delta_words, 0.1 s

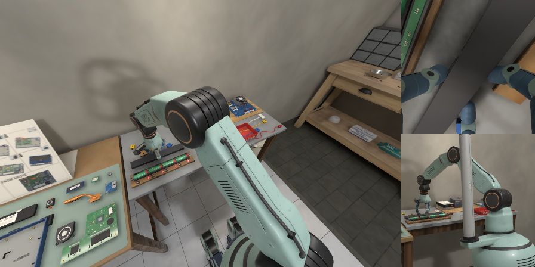R -231 602 413, 1 100 1, -46 0 89, 47, tips 0 -33 147, 27 16 146, -26 15 146. Camera 625, 0 73 68, 100 0 0

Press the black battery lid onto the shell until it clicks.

R right 1 up 23 close 15t500506498i498497499m503496499
